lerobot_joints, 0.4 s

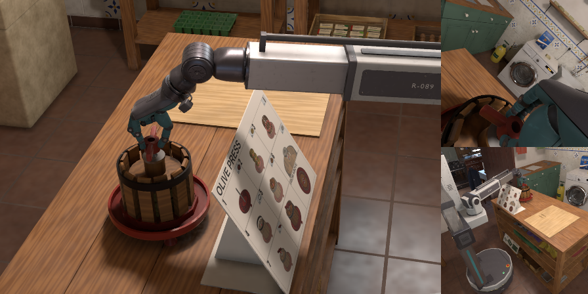R joints -14 96 183 -4 -57 6, 806 188 224, 4 0 -100, 99 15 4, 25, tips 16 26 121, 24 64 123, 6 68 123, -8 29 64, -17 30 57. Torso joints 712. Base. Camera 286 1400 1137, 23 -78 -58, -97 -25 -5
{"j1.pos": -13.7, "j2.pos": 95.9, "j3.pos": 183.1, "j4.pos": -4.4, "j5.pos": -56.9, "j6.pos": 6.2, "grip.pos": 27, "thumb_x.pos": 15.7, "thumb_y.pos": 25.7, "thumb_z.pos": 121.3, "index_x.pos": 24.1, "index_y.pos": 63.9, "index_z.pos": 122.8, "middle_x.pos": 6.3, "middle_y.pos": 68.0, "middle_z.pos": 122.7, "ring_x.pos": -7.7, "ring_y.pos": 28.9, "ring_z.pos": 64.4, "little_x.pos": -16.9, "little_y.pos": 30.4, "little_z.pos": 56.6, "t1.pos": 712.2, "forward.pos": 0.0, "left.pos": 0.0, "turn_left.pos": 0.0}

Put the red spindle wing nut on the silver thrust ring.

{"j1.pos": -16.8, "j2.pos": 95.8, "j3.pos": 189.1, "j4.pos": -19.0, "j5.pos": -60.9, "j6.pos": 29.7, "grip.pos": 11, "thumb_x.pos": 19.0, "thumb_y.pos": 45.6, "thumb_z.pos": 114.5, "index_x.pos": 22.1, "index_y.pos": 53.4, "index_z.pos": 119.9, "middle_x.pos": 5.9, "middle_y.pos": 57.2, "middle_z.pos": 118.7, "ring_x.pos": -8.0, "ring_y.pos": 28.7, "ring_z.pos": 63.1, "little_x.pos": -16.3, "little_y.pos": 30.4, "little_z.pos": 57.3, "t1.pos": 712.2, "forward.pos": 0.0, "left.pos": -0.1, "turn_left.pos": 0.0}
